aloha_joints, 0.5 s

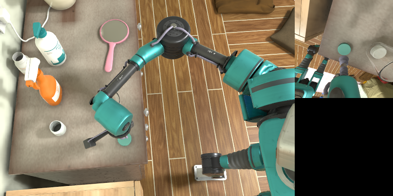R joints 110 44 -85 91 -94 91 7, 462 -157 887, 0 0 -100, 64 -77 0, 40. Torso joints 391. Camera 401 42 1710, -3 -36 -93, -100 8 0
[1.922, 0.773, -1.480, 1.595, -1.649, 1.586, 0.126, 1.00, 0.391]

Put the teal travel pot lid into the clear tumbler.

[1.882, 0.768, -1.493, 1.582, -1.678, 1.545, 0.119, 0.00, 0.391]
